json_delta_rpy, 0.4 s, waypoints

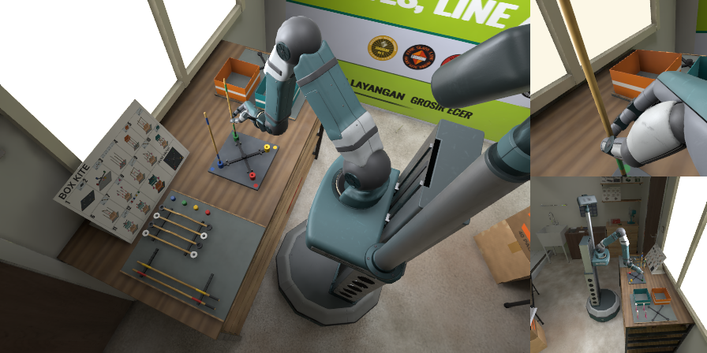R 560 -169 154, 73 29 -62, 35 -93 -2, 0, tips 15 39 124, 17 57 125, 6 40 64. Base. Camera 105 450 1076, 23 -42 -88, -91 -42 -3

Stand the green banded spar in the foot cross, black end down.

{"arm": {"position": {"x": -0.4, "y": -0.5, "z": -12.8}, "thumb": {"thumb_x": 0.5, "thumb_y": 6.1, "thumb_z": -2.2}, "index": {"index_x": 0.6, "index_y": -6.4, "index_z": -1.8}, "middle": {"middle_x": -0.1, "middle_y": 0.0, "middle_z": -0.1}}}
